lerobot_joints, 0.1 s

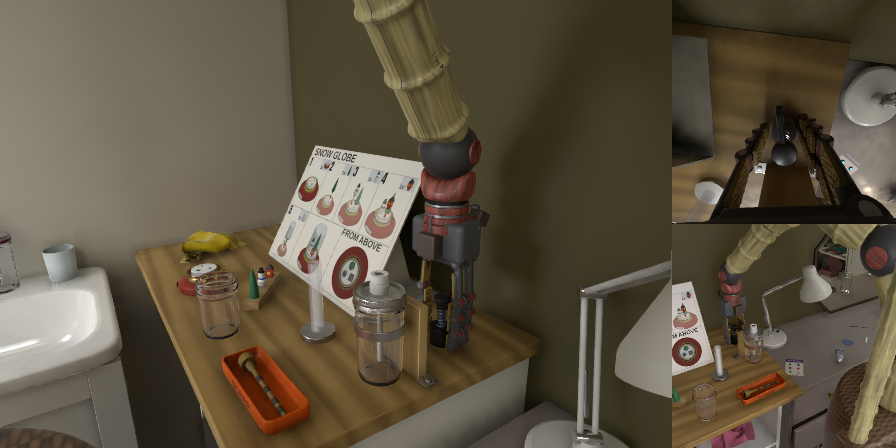R joints -23 34 26 78 0 41 -170, 625 259 27, -1 0 -100, 23 -97 0, 49. Torso joints 264. Camera 213 -225 382, 42 87 -28, 90 -44 -3
{"j1.pos": -23.5, "j2.pos": 34.5, "j3.pos": 26.0, "j4.pos": 78.5, "j5.pos": 0.0, "j6.pos": 41.2, "j7.pos": -169.7, "grip.pos": 37, "t1.pos": 263.9}

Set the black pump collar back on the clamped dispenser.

{"j1.pos": -23.4, "j2.pos": 34.6, "j3.pos": 26.0, "j4.pos": 78.4, "j5.pos": 0.0, "j6.pos": 41.2, "j7.pos": -169.7, "grip.pos": 6, "t1.pos": 263.9}
